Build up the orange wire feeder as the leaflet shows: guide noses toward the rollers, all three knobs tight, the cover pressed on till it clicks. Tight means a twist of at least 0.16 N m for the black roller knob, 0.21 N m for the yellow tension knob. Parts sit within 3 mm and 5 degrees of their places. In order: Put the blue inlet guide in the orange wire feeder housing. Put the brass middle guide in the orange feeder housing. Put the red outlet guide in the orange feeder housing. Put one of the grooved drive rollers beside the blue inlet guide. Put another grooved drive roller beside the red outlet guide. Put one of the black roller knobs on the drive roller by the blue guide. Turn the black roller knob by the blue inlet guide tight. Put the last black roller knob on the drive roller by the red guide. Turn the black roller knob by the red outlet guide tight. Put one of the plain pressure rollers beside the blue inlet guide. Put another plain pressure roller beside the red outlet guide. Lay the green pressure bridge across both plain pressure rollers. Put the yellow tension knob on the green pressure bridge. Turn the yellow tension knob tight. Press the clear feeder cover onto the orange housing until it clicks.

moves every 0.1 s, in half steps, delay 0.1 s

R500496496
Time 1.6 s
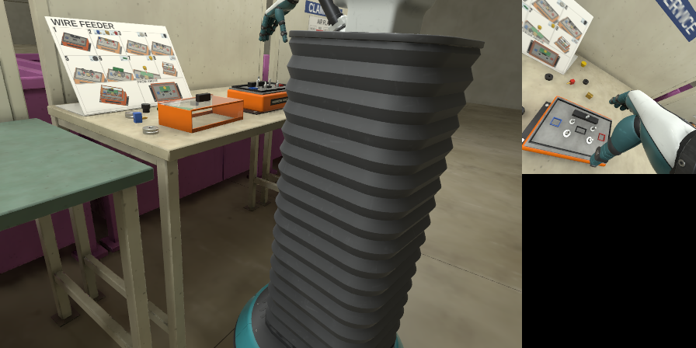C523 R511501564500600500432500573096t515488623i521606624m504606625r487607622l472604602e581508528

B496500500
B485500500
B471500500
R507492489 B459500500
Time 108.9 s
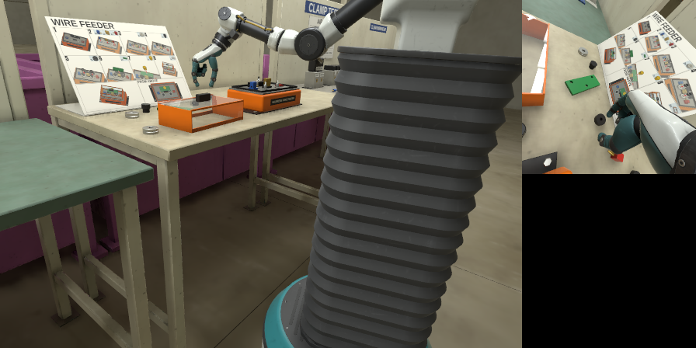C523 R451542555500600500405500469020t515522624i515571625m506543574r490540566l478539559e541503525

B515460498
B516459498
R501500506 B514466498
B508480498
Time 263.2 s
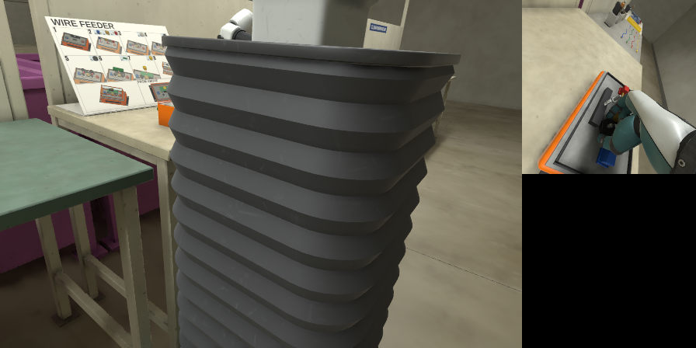C523 R499541561500600500561500579026t515518624i515574626m507544567r490542559l478541553e523506472

R502492496m500500506r500499504l500499503
R502474496m500500504r500500503l500500503
R500452496500498500500m500500503r500500502l500500502
R486432495500492500500r500500502
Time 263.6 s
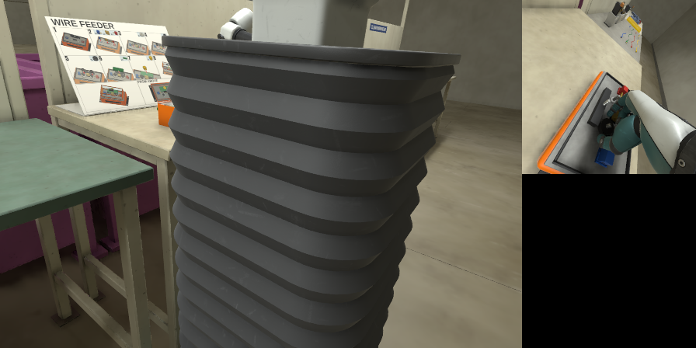C523 R499538561500600500561500579024t515520624i515574626m507543573r490541563l478540557e524506473

R469430491500486500500r500500502
R445458487500476500500l501499501
R427492484500468500500r500499501
R421516483500466500500
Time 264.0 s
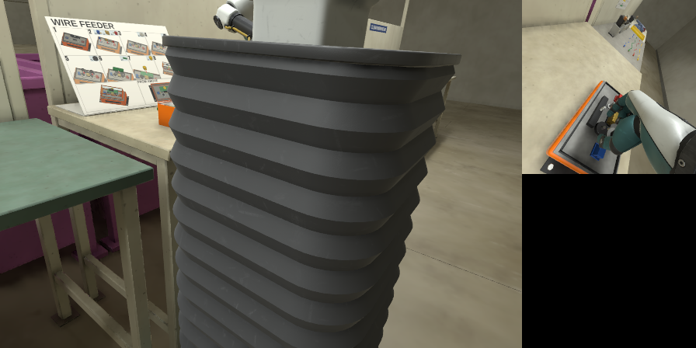C523 R491528560500600500550500587024t515520624i515574626m507543574r490541565l479539559e518505472

R421524485500466500500
R423528485500466500500
R421526483502464502500
R419526483502464502500
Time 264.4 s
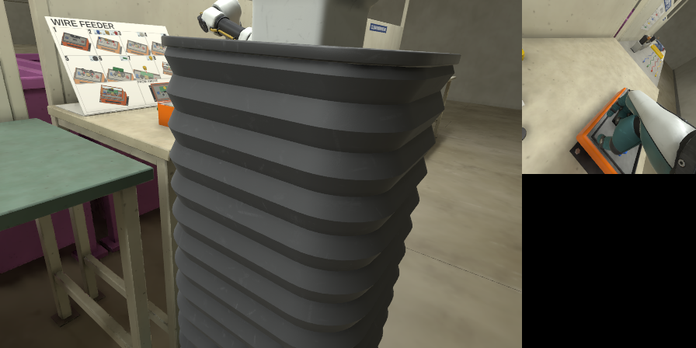C523 R472534557500600500524500597024t515520624i515574626m507543574r490540566l479539559e510506468

R421526483500466500500
R421526483500466500500
R423526483502466502500
R423528483502466502500
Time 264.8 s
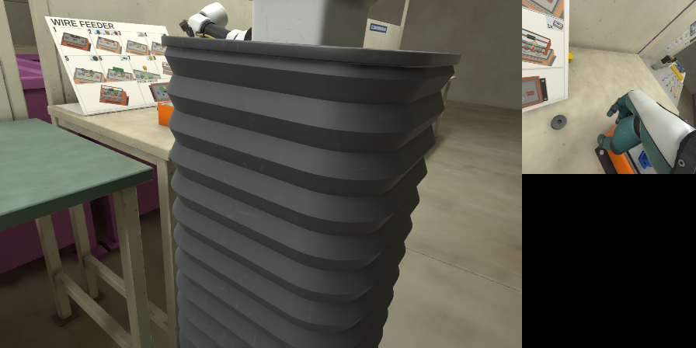C523 R455541554501600500499500600024t515520624i515574626m507543574r490540566l479539559e502505464

R429524486500468502500
R443518487500474502500
R459512490502480500500
R480504494502490500500
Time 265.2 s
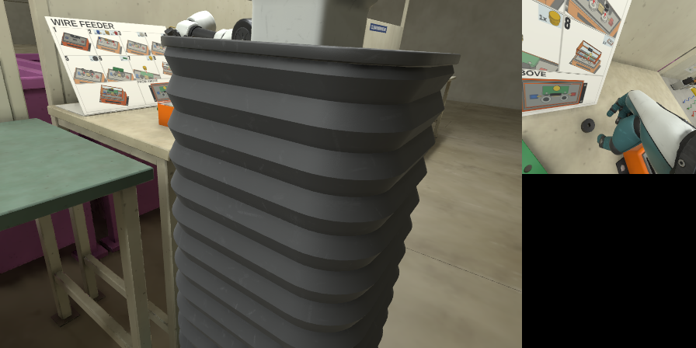C523 R444545552500600500481500598024t515520624i515574626m507543574r490540566l479539559e496501463

R494498495
hold
hold
hold
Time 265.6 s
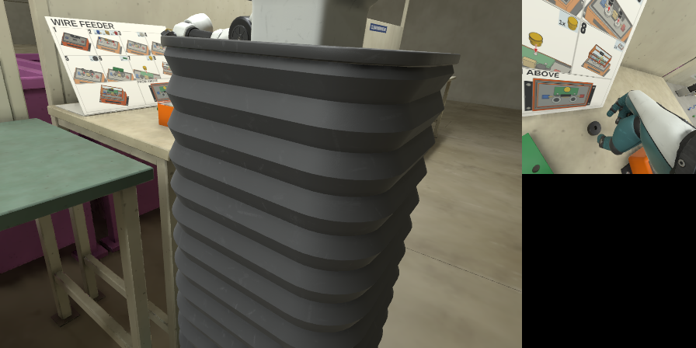C523 R442546552500600500478500598024t515520624i515574626m507543574r490540566l479539559e496501463

R498516498t500495500i500505500
R498536498
R498544496
R500540496t500498500
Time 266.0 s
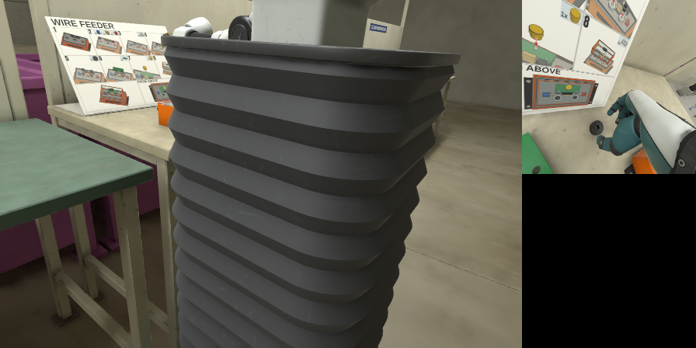C523 R442552552500600500478500598031t515515624i515578626m507543574r490540566l479539559e495501463

R500532498
R500524498
hold
R502502496
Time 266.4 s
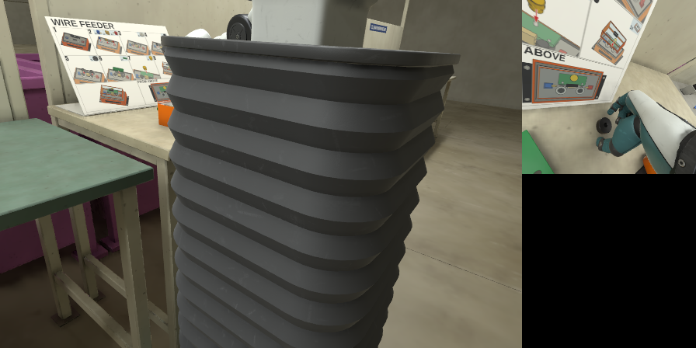C523 R442558552500600500478500598031t515514624i515579626m507543574r490540566l479539559e494500463

R502496496
hold
hold
Rt500506500i500494500
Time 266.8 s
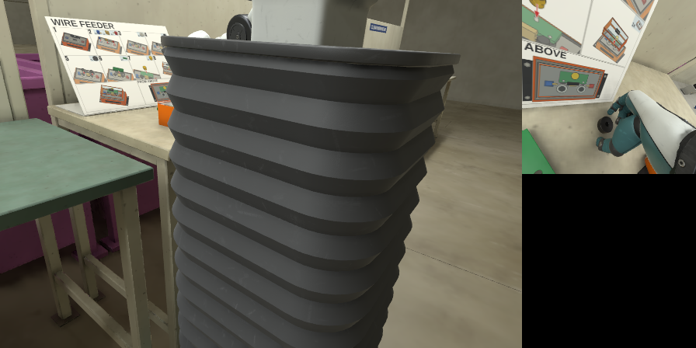C523 R442558552500600500478500598031t515514624i515579626m507543574r490540566l479539559e495500463

hold
Ri500493500
Rt500504500i500493500
Rt500504500i500493500
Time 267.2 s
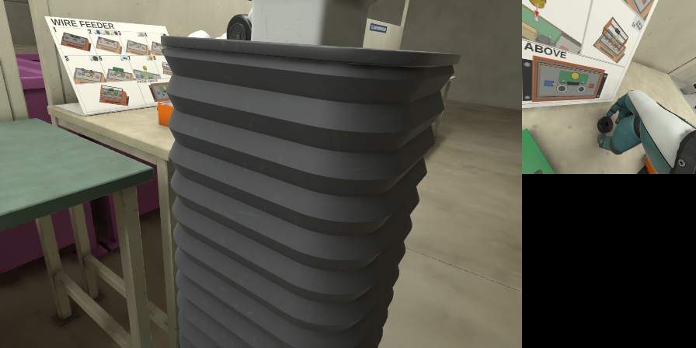C523 R442558552500600500478500598021t515521624i515571626m507543574r490540566l479539559e495500463

Rt500504500i500493500
Rt500504500i501492500
Rt500501500i500496499
Rt500507498i501491497m500500499r500500499
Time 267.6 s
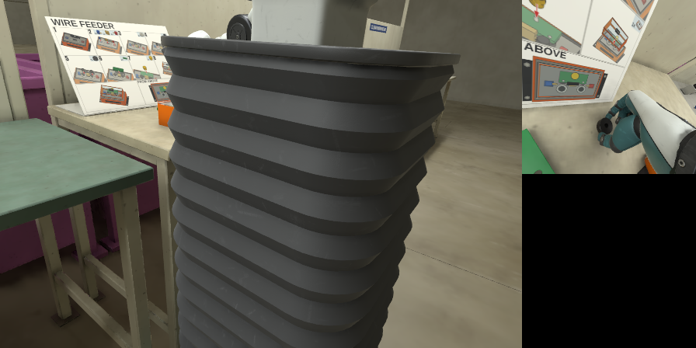C523 R442558552500600500478500598017t515522625i515565626m507543574r490540566l479539559e495500463

Rt501515496i502486495m500500497r500500497l500500498
Rt502519495i503483494l501500497
Rm500500497r500500497
Rm500500497r500500497l501501497
Rm500500497r500500497
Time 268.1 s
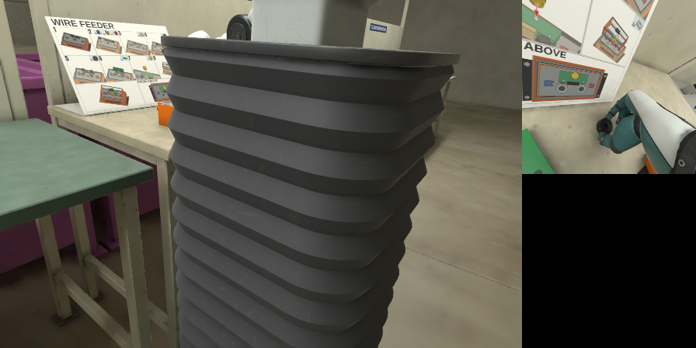C523 R442558552500600500478500598015t515523624i516564625m507543570r490540562l479539556e495500463

R500482498m500500497r500500497l500500498
R500460498m500500497r500501497l500500498
R511436509500506500500
R530420529500518500500m500500497r500501498l500501498
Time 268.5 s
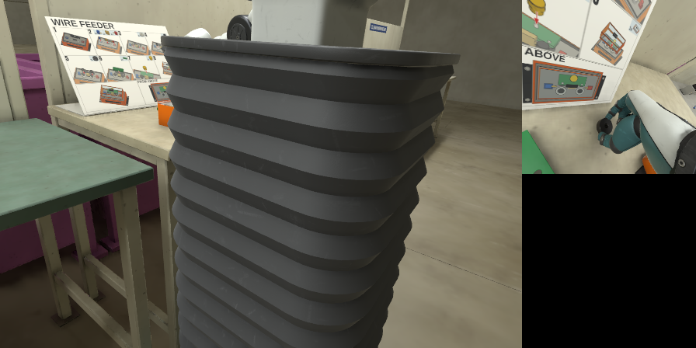C523 R442554552500600500479500598015t516524624i516564625m507543566r490540559l479540553e495501463

R548418550500528500500
R559434563500534500500
R569448566500538500500m500501499r499501499l500501499
R575454563500540500500
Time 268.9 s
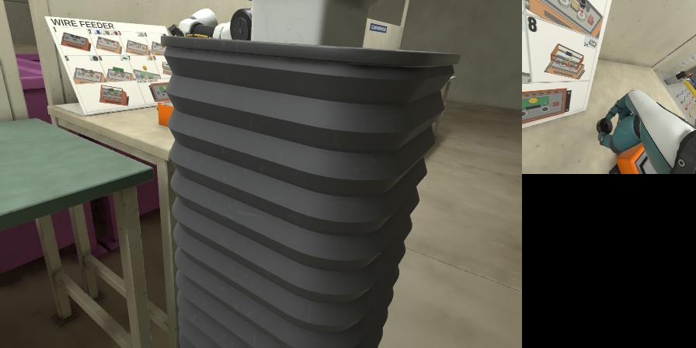C523 R452540563500600500499500600015t516524624i516564625m507543564r490541557l479541552e496493471

R584456553500538500500
R593456540500536500500m500501499r500502499
R604458527500536498500
R609464513500532498500
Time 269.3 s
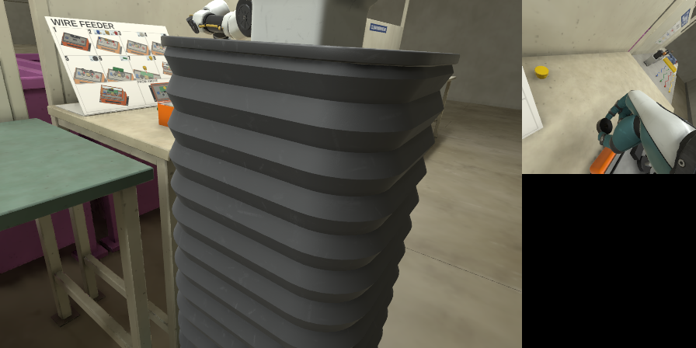C523 R470532574499600500526500596016t516524624i516564625m507545563r490543556l478541551e502488478

R610466504500530500500
R610468500500528500500
R608468501500528500500
R604468501500526500500
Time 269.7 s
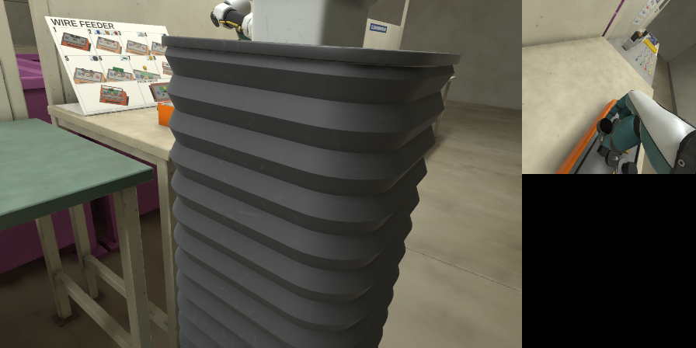C523 R493526576499600500547500589016t516524624i516564625m507545563r490543556l478541551e516493481

R590472500500522498500
R566484498498518498500
R540492497498512500500
R518494498
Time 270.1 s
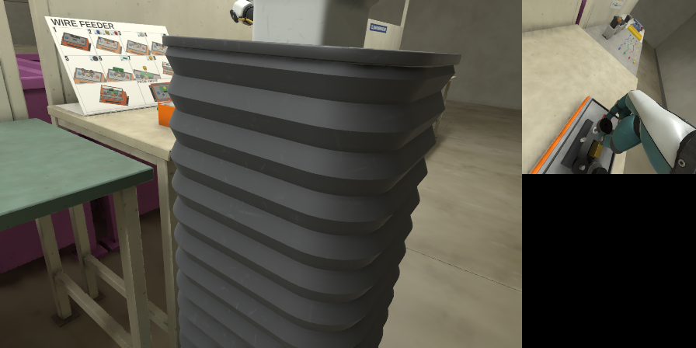C523 R510522576500600500560500580016t516524624i516564625m507545563r490543556l478541551e525493483

hold
hold
hold
R504510498
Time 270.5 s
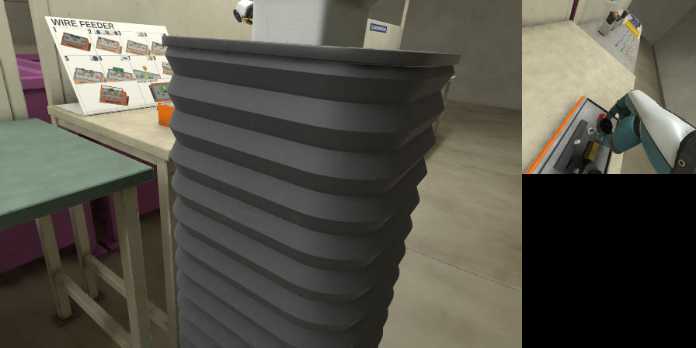C523 R511522577500600500560501580016t516524624i516564625m507545563r490543556l478541551e526493483

R506528499
R506536499
R504534498502500498500
R502526498
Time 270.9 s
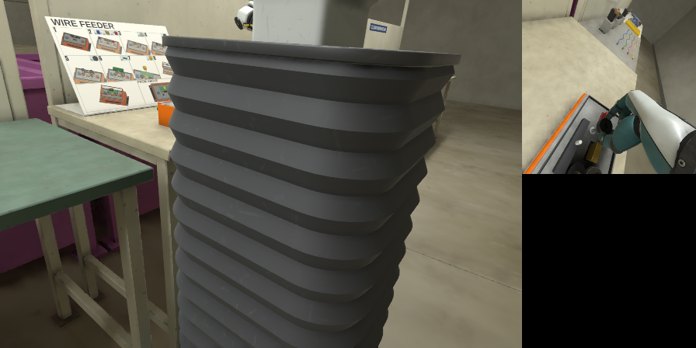C523 R512529577500600500560500580016t516524624i516564625m507545563r490543556l478541551e526495482

R500518496
R500506496
hold
hold
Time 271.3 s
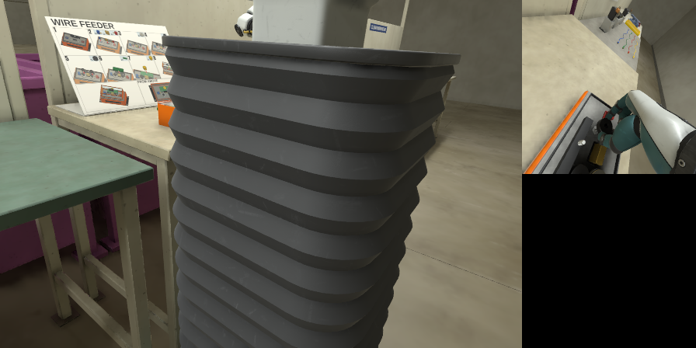C523 R512532577501600500560500580016t516524624i516564625m507545563r490543556l478541551e526496482

hold
hold
hold
R500494496
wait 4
R500498496500500502500
R500500496
R500504496
R500506496
R500506496
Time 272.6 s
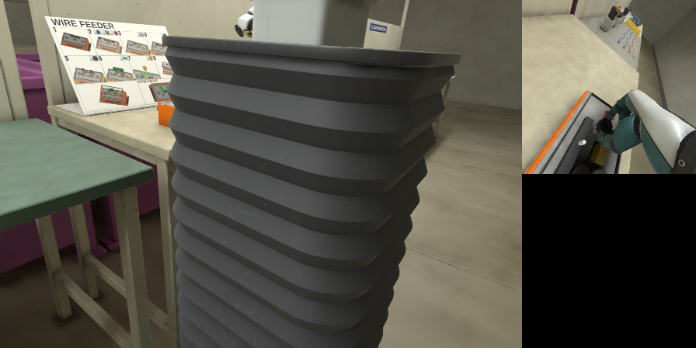C523 R512533577500600500560500580016t516524624i516564625m507545563r490543556l478541551e526496481

R500504496
R502506496
R500506498
R500506498
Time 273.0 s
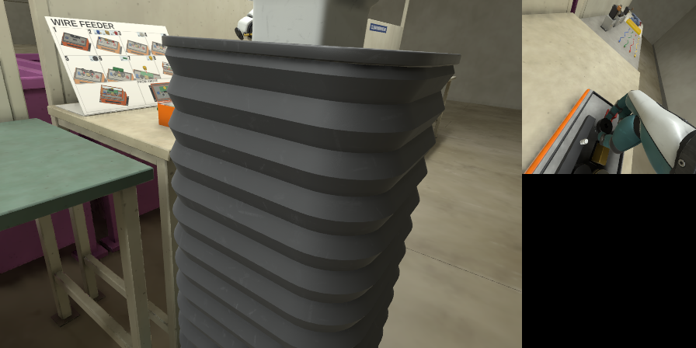C523 R512535577500600500560500580016t516523624i516564625m507545563r490543556l478541551e526497481

R500506496
R502506496
R500506498
R500506498
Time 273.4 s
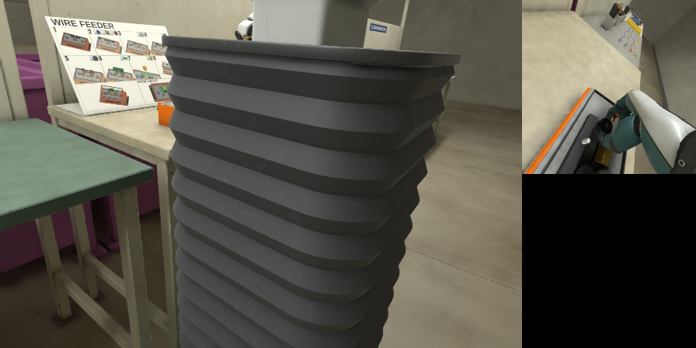C523 R512538577500600500560500580016t516523624i516564625m507545563r490543556l478541551e526497481

R500506496
R500506496
R500504496
hold
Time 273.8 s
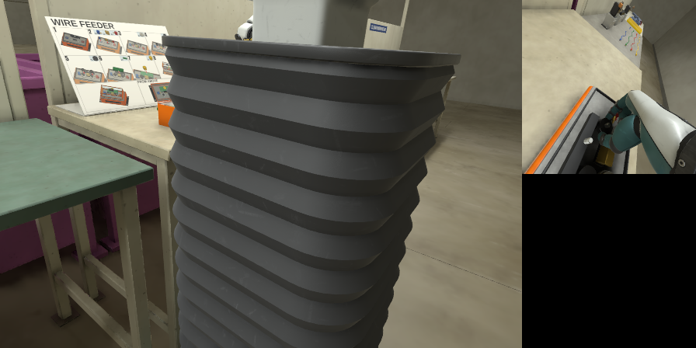C523 R512540577500600500560500580016t516523624i516564625m507545563r490543556l478541551e526497480

hold
Rt501509498i501492498
Rt500499500i500499500
Rt500498500i500502500
Rt500496500i500504500
Rt500495500i500508500m500499503r500499502l500499501
Ri500508500m500499506r500496504l501497503
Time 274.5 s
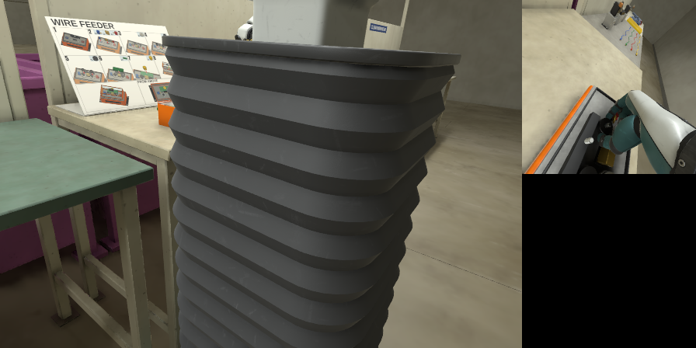C523 R512540577500600500560500580023t516519624i515569625m507545563r490543556l478541551e526497480

Rt500501500i500505500r500499505l500498505
Ri500501500m499500506r500499503
R502486498m499500506r500501504l500500502
R500470496l501500502
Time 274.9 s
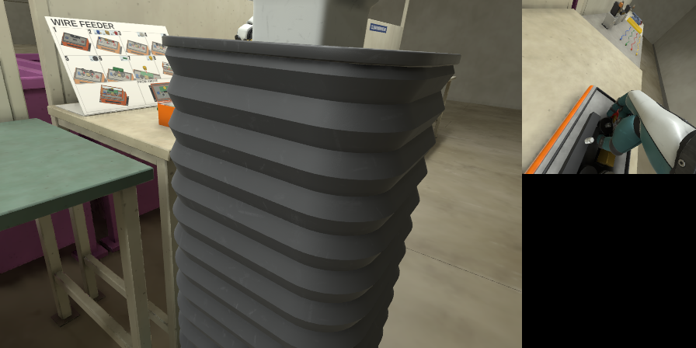C523 R512540577500600500560500580024t516520624i515574625m506544570r490541561l478539556e526497480

R500450496r500500503
R500438496t499500500m500500501r500500502l501500502
R502438498l500500502
R500448496r500499501
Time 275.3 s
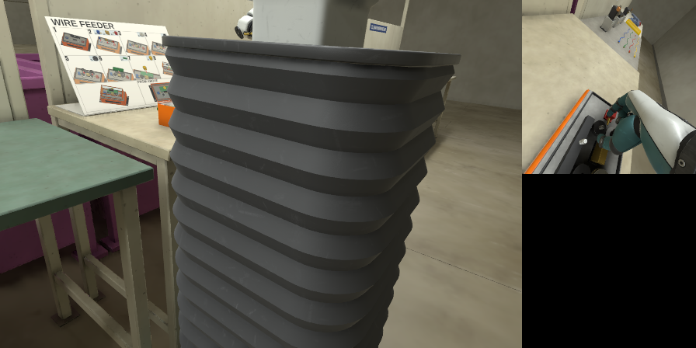C523 R512530577500600500560500580024t515520624i515574626m506544574r490541565l479539558e527495482

R500466496r500499501
hold
R500492498
hold
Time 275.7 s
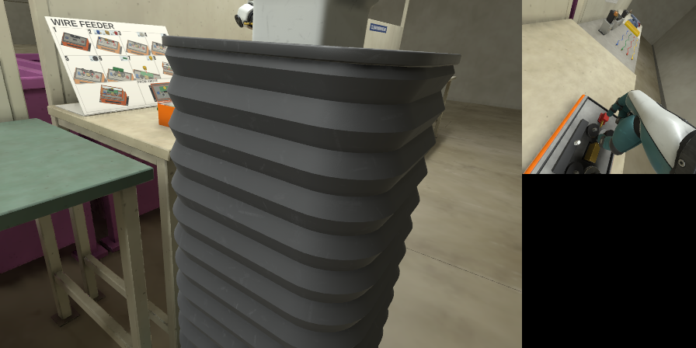C523 R512525577500600500560500580024t515520624i515574626m506544574r490540566l478539559e527494483

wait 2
Rt500496501i500505501m500500505
Rt500487502i502515502m499504522
Rt500477501i505524500m498526543
Rt500474498i504521498m499551543
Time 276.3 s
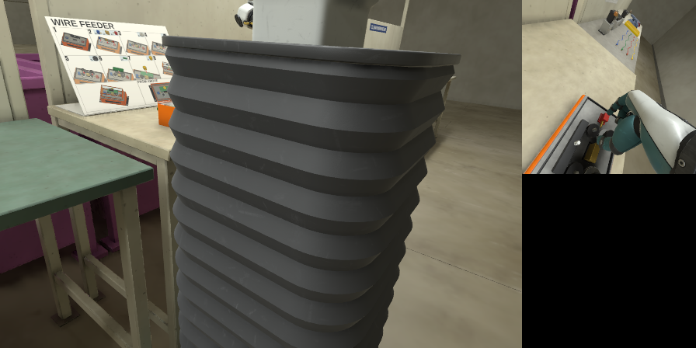C523 R512525577500600500560500580039t515511626i517585627m505545590r490540566l478539559e527494483

Rt500482497i506516497m501551525
Rm502537506
hold
hold
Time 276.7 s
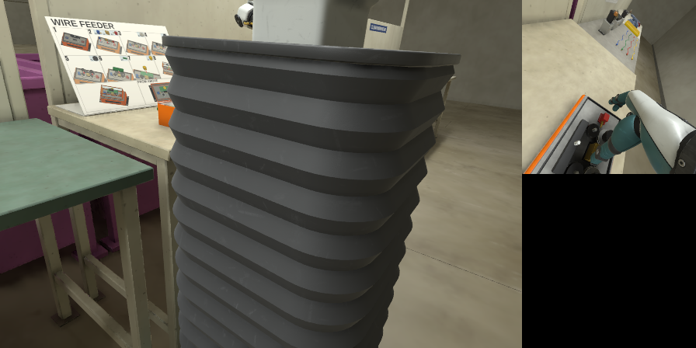C523 R512525577500600500560500580096t515489623i523606624m506603626r490540566l478539559e527494483

R483488490500498500500t500505501i500495501m500493500
R461482483500494500500t500512501i500488501m500488500
R432490472500490500500t500515501i500487501m500488500
R411506466500488500500t500512500i500489500m500488500
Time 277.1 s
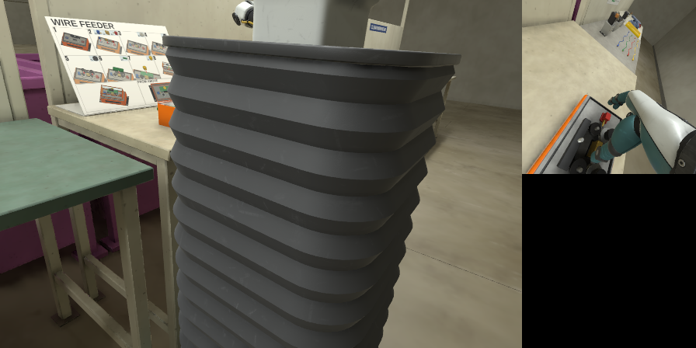C523 R505524574500600500557500582079t515500625i523594626m506594625r490540566l478539559e522495481

R399516463500488500500t500502500i500499500m500498500
R397518463500486500500t500508500i500496500m500495500r500500499l501500499
R401522461500486500500t500503500i501500500m500499500r500500501l501500500
R401522461502486500500t501509500i500496500m500495500r500500499l500500499
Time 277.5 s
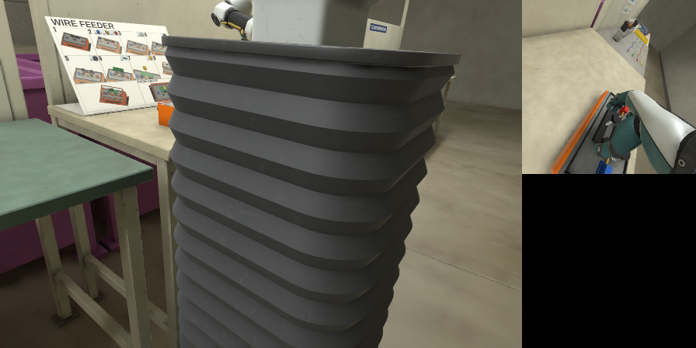C523 R483528567500600500549500587065t515508625i524589626m506588625r490540565l479539559e509497476

R403522458502488500500t500499500m500499500r500500501l500500501
R404522452500486500500t500504500m500497500r499500500
R413522442500486500500t500497500m500501500r500500501
R420526431500484500500t500497500
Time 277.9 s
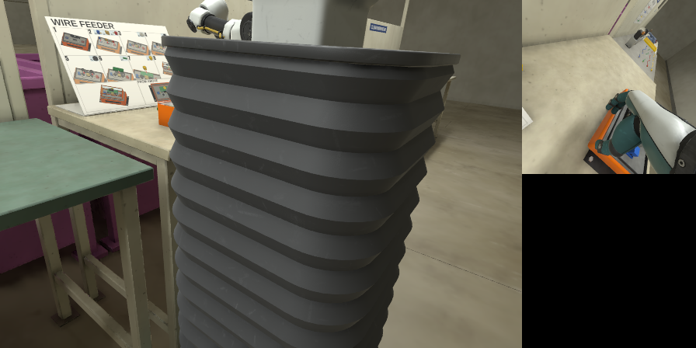C523 R463533558500600500540500592060t515511625i524587626m506585625r490540566l479539560e498498468

R430528422500484502500m500501500
R439526414500484502500
R445526411500484500500
R448526409500484500500
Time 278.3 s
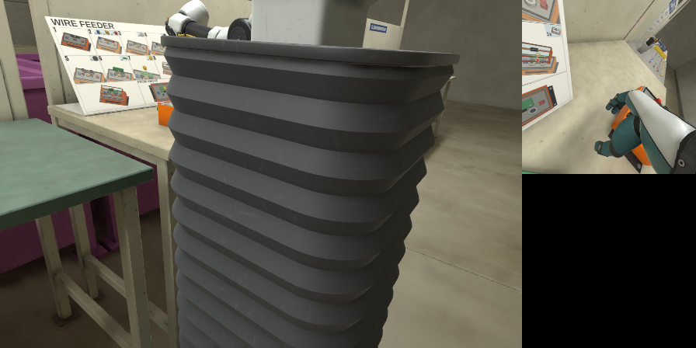C523 R451539543500600500531500595064t515507625i523587626m506587625r490540566l479539560e494506456

R448526409500484500500
R451524415500486500500
R460518432500490500500
R472512449500492500500
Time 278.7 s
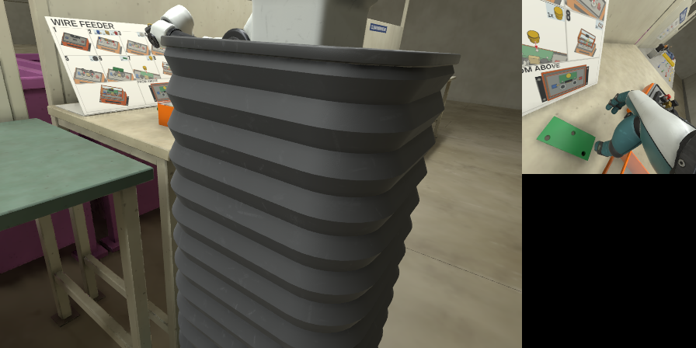C523 R441545526500600500520500598064t515507625i523587626m506587625r490540566l479539560e491511443

R486504473
hold
R500498498
hold
